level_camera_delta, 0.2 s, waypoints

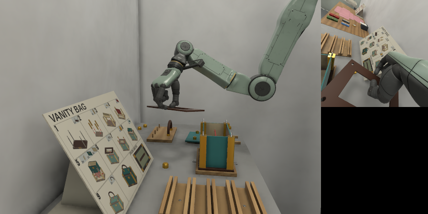R 26 183 933, 2 100 -6, -71 -3 -71, 10, tips 22 35 129, 24 74 130, 8 54 76, -13 52 67. Base. Camera 373, 0 18 98, 100 1 0

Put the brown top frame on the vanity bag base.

R515495493501512499490t500503498i500496499m500499500r500500500 B500500500
